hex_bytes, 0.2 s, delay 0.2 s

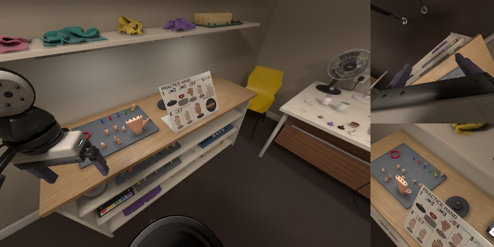R -261 310 162, 0 100 0, -99 0 -16, 110. Base. Camera 630, 0 67 74, 100 0 0

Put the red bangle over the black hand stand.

8008008008008008000009B772B893
